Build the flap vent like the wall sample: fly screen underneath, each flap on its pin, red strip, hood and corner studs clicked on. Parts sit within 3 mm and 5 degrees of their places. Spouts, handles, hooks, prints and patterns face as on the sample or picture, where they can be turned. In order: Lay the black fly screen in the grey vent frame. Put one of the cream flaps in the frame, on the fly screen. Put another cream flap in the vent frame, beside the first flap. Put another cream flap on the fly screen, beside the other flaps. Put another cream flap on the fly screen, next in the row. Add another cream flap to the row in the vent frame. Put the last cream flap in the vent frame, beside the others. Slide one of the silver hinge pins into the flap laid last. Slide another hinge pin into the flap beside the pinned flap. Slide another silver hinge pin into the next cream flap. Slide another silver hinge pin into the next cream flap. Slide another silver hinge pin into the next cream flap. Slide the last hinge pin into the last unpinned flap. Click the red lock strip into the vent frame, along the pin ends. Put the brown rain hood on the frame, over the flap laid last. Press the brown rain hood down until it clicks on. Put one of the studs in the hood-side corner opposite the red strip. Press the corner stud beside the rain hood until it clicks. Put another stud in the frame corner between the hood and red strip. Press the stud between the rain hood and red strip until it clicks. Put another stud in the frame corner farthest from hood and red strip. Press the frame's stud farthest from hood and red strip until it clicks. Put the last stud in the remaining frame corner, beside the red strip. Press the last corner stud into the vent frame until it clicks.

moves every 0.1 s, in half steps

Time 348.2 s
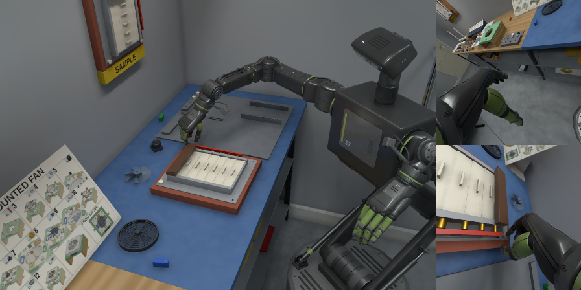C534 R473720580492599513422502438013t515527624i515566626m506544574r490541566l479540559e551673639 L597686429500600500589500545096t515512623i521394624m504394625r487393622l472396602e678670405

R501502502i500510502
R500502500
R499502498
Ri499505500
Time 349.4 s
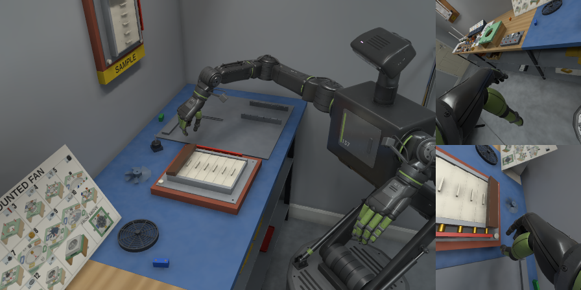C534 R473707581494599515422504438015t515526624i515569625m506544574r490541566l479540559e550671638 L596686429500600500589499545096t515512623i521394624m504394625r487393622l472396602e678670405

R500478500
hold
hold
B500500499
B496497489
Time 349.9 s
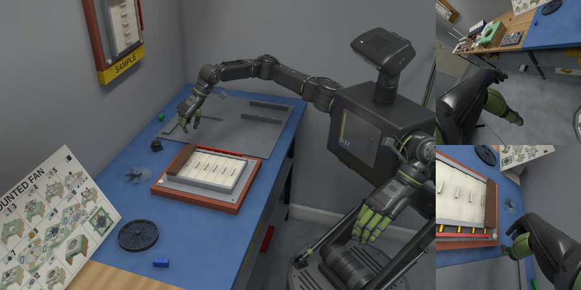C534 R473705581494599515422504438014t515526624i516568625m506544574r490541566l479540559e550670638 L596686429501600500589499545096t515512623i521394624m504394625r487393622l472396602e678670405

B489492472
R502498503 B483488457
B481487454
B484489461
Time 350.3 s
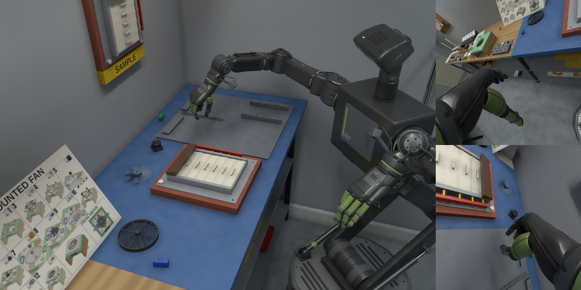C534 R484705609496599515415504448014t515526624i516568625m506544574r490541566l479540559e566670653 L588686443500600500594500533096t515512623i521394624m504394625r487393622l472396602e668670407

B491493478
hold
hold
hold
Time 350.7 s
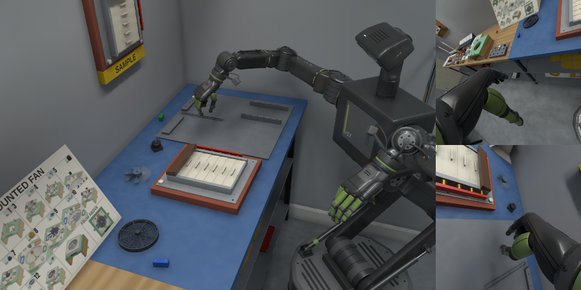C534 R486705613496599515414504450014t515526624i516568625m506544574r490541566l479540559e571670658 L586686444501600500595499531096t515512623i521394624m504394625r487393622l472396602e664670409

hold
hold
hold
hold
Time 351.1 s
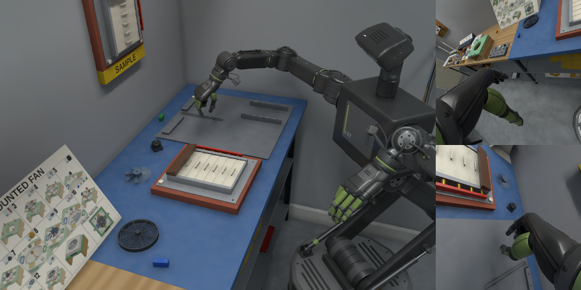C534 R487705613496599515414504450014t515526624i516568625m506544574r490541566l479540559e571670658 L586686445501600500595500531096t515512623i521394624m504394625r487393622l472396602e664670409

hold
R498498501
R497500517501504502500
R493504533501508502500
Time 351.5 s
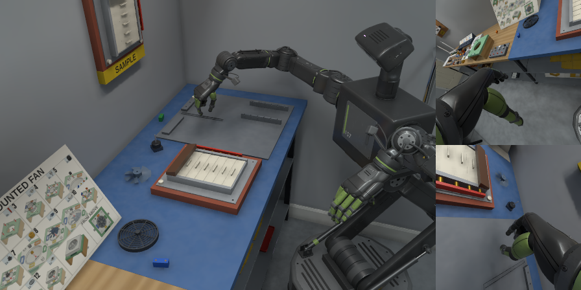C534 R486706616496599516413504452014t515526624i516568625m506544574r490541566l479540559e572671658 L586686445501600500595499531096t515512623i521394624m504394625r487393622l472396602e664670409

R488508558503514501500
R484510578504518502500
R480510590505520504500
R477510594506522506500
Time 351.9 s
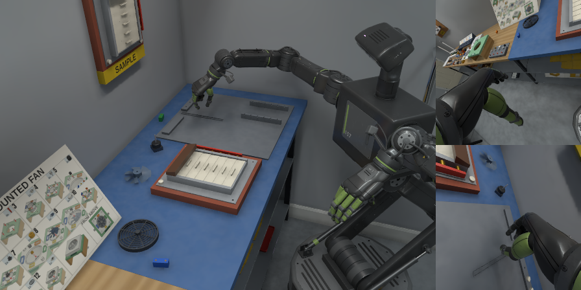C534 R482708633496598519407504464014t515526624i516568625m506544574r490541566l479540559e575672660 L586686445501600500595499531096t515512623i521394624m504394625r487393622l472396602e664670409

R479512595505524504500
R479512595505524504500
R479512595505522504500
R479512595506522506500
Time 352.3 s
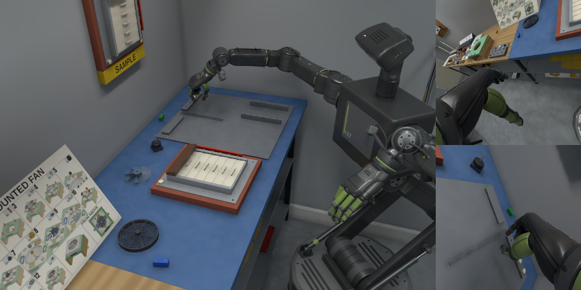C534 R478711652497598522402502479014t515526624i516568625m506544574r490541566l479540559e576672660 L586686445501600500595500531096t515512623i521394624m504394625r487393622l472396602e664670409

R477510594508522505500
R477510594507522503500
R477510594505522504500
R479512592506522506500e475496483
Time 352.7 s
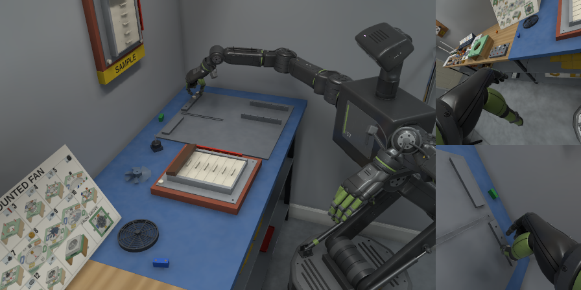C534 R472714676499596526400500498014t515526624i516568625m506544574r490541566l479540559e572673658 L586686445500600500595500531096t515512623i521394624m504394625r487393622l472396602e664670409

R479518585506522506500e468496480
R482520574505518504500e465500475
R488526551504512502500
R493524529504508502500
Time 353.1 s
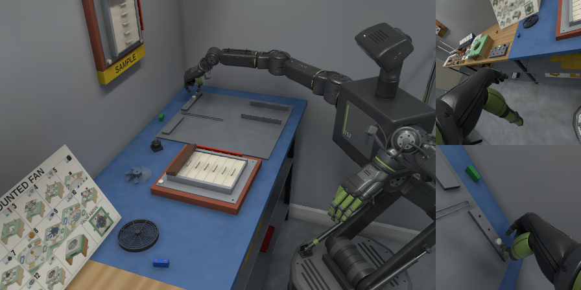C534 R469720690501596529401498510014t515526624i516568625m506544574r490541566l479540559e565673654 L586686445501600500595499531096t515512623i521394624m504394625r487393622l472396602e664670409

R498516511
hold
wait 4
R501496497
hold
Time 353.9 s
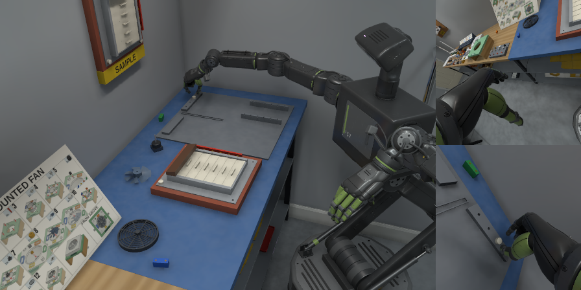C534 R468721691500596530401497511014t515526624i516568625m506544574r490541566l479540559e564673653 L586686445501600500595499531096t515512623i521394624m504394625r487393622l472396602e664670409

hold
hold
R502512499
R501524502
R501524502
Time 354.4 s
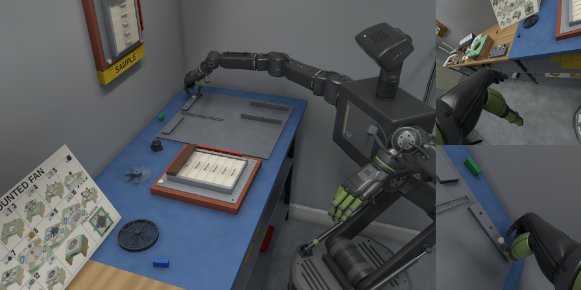C534 R469724691501596530401497511014t515526624i516568625m506544574r490541566l479540559e564674653 L586686445501600500595499531096t515512623i521394624m504394625r487393622l472396602e664670409

R499518498
R501510497
R502504499
R502500499
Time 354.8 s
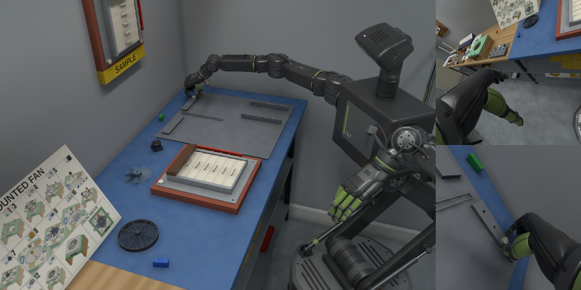C534 R468727691501596530401497511014t515526624i516568625m506544574r490541566l479540559e564675653 L586686445501600500595499531096t515512623i521394624m504394625r487393622l472396602e664670409

hold
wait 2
Rt500504500i500495500
hold
Rt500504500i500495500
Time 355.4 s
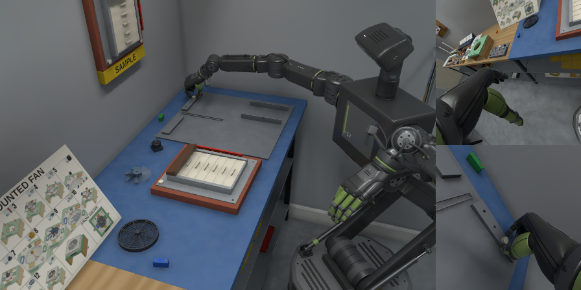C534 R468727691501596530401497511010t515529624i516564626m506544574r490541566l479540559e564675653 L586686445501600500595499531096t515512623i521394624m504394625r487393622l472396602e664670409

Rt500504500i500495500
Ri500495500
Rt500501500
Rt500503499i501496499
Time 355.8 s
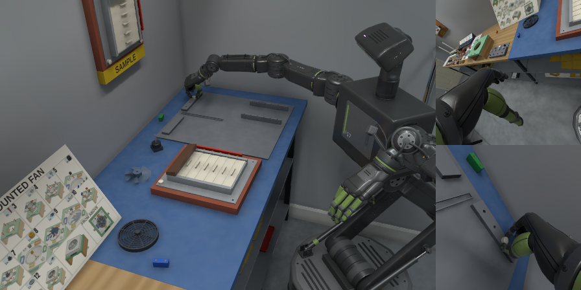C534 R468727691500596530401497511006t515531625i515561626m506544574r490541566l479540559e564675653 L586686445501600500595499531096t515512623i521394624m504394625r487393622l472396602e664670409

Rt500508498i501492497m500500497r500500498l500500498
Rt501512496i502489496r500500497
Rt501511497m500500497l501500497
Rt501512496i502488496m500500497r500500497
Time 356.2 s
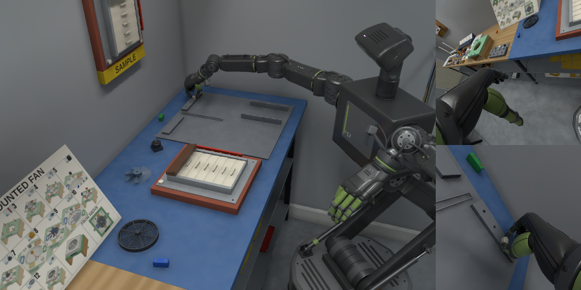C534 R468727691501596530401497511005t515532624i516560626m506544571r490540563l479540557e564675653 L586686445501600500595499531096t515512623i521394624m504394625r487393622l472396602e664670409

Rt501511497m500500497r500500497l501500498
Rm500500497l500500498
Rm500500497r500500497l500500498
hold
R502488499m500500497r500501497l500501498
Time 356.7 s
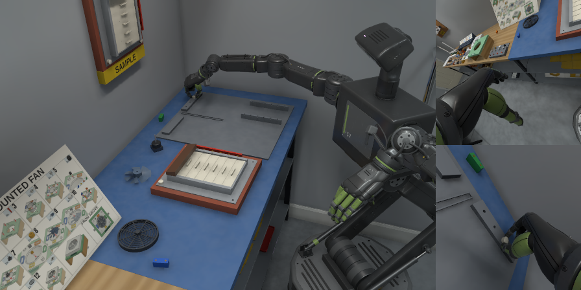C534 R468727691501596530401497511005t515532624i516560626m506544567r490540559l479540554e564675653 L586686445501600500595499531096t515512623i521394624m504394625r487393622l472396602e664670409

R502468499
R505454482500498500500m500500497l500501498
R512448452500494500500m500501498r499501499
R519458423500490500500
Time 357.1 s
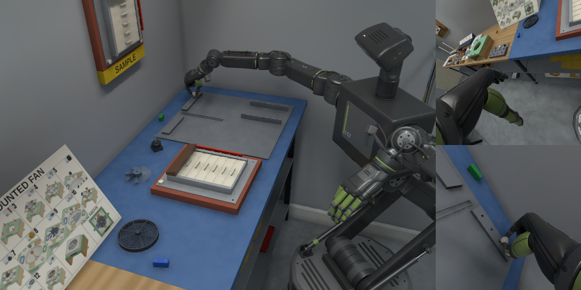C534 R469719686500596530400497509005t515532624i516560625m507544563r490541557l479541552e567673655 L586686445501600500595499531096t515512623i521394624m504394625r487393622l472396602e664670409

R523476404500488500500
R525490395500488500500t502511497r500501499l500501499
R525494393500488500500
R524496391499488498500
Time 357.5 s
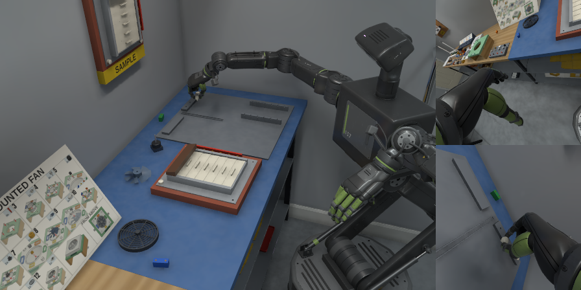C534 R475716665497595530400496500005t515532624i516560625m507545563r490542556l478542551e576673660 L586686445501600500595499531096t515512623i521394624m504394625r487393622l472396602e664670409

R524496391499488498500
R524496394499488498500
R524494394499486498500
R524494394500486500500
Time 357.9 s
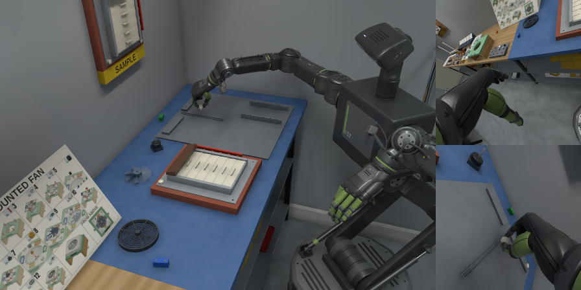C534 R480715642494595530401497490005t516532624i516560625m507545563r490542556l478542550e576673661 L586686445501600500595499531096t515512623i521394624m504394625r487393622l472396602e664670409

R525494393500488500500
R525494393499488498500e478490488 Le500502500
R524494394499486498500
R522494395500488500500
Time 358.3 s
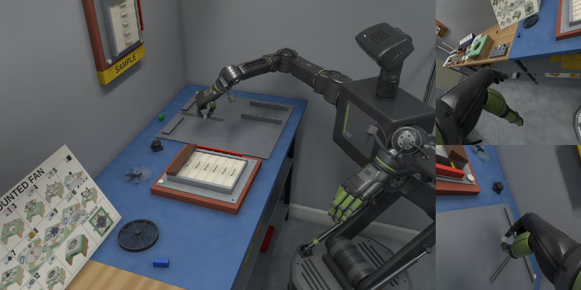C534 R485714619491595529402497481005t516532624i516560625m507545563r490542556l478542550e572672658 L586686445501600500595499531096t515512623i521394624m504394625r487393622l472396602e664670408

R524498394499488498500
R524496394499488498500
R525494395500488500500
R525494395500486500500e453486461
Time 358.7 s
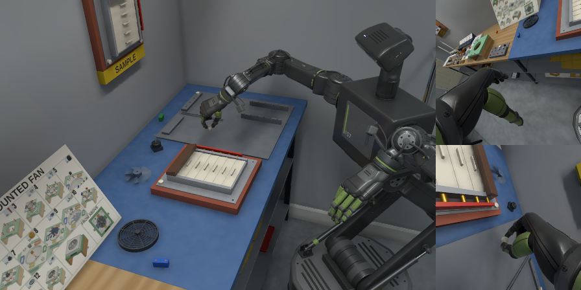C534 R491713596489595528404497472005t516532624i516560625m507545563r490542556l478542550e563671652 L586686445501600500595499531096t515512623i521394624m504394625r487393622l472396602e664670408

R525494395499486498500
R525492395497488499500
R525494395500488500500
R525494395500488500500
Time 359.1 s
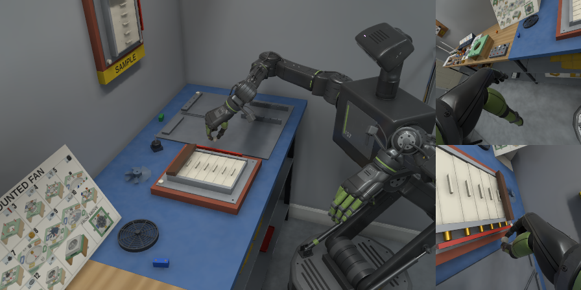C534 R496712573486595527407497463005t516532624i516560625m507545563r490542556l478542550e552669641 L586686445501600500595499531096t515512623i521394624m504394625r487393622l472396602e664670408

R524494394500488500500e449486428
R525496395500486500500e454482425
R525494395498486501500
R524494398497488499500
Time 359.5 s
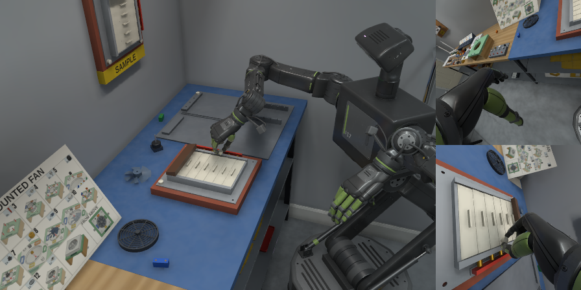C534 R501711549483595525411497454005t516532624i516560625m507545563r490542556l478542550e541666625 L586686444501600500595499531096t515512623i521394624m504394625r487393622l472396602e664670408

R524494398499488498500
R526494397500488500500
R526494397498486501500e478490407
R526494397498486501500e484486410
